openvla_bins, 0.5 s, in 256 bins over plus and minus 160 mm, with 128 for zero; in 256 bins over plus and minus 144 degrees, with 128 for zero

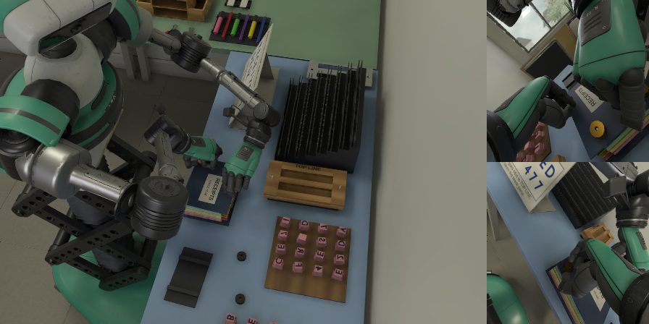R -111 7 1414, -1 61 79, 95 -25 21, 13, tips 17 26 106, 18 65 106, 7 44 69, -10 40 61, -22 40 56. L -35 75 1343, -17 82 55, 48 -42 77, 0, tips 12 -42 118, 24 -49 125, 3 -48 124, -10 -42 60, -21 -40 54. Base. Camera 1184, 0 -61 -79

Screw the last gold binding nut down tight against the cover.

129 128 129 129 104 97 27 129 130 128 128 125 128 128 128 132 128 129 131 129 127 131 128 128 128 128 128 128 1 128 128 128 128 128 128 128 128 128 128 128 128 128 128 128 128 128 128
